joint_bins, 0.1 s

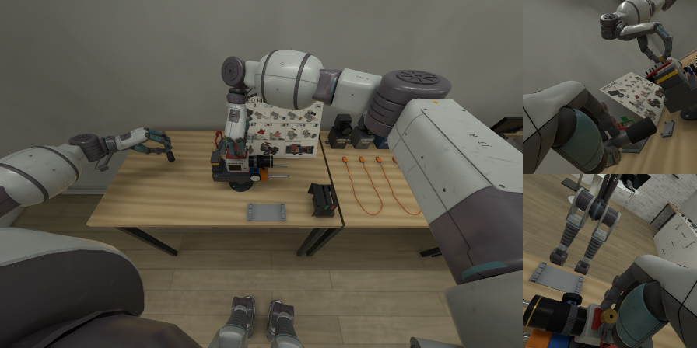R joints 90 8 -93 78 117 -92 -104, 559 154 228, 7 0 -100, -99 12 -7, 18, tips 21 36 153, 33 75 155, 8 75 154. L joints 10 71 -19 82 159 -52 -103, 589 515 155, 40 -50 -77, -47 61 -64, 14, tips 22 -39 153, 34 -73 155, 9 -74 154. Torso joints 567. Base. Head 8 54. Camera 101 10 718, 58 8 -81, 14 -99 0

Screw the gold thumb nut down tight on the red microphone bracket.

129 128 129 130 128 128 129 7 128 128 128 128 128 128 128 128 128 128 128 128 128 128 128 128 0 128 128 128 128 128 128 128 128 128 128 128 128 128 128 128
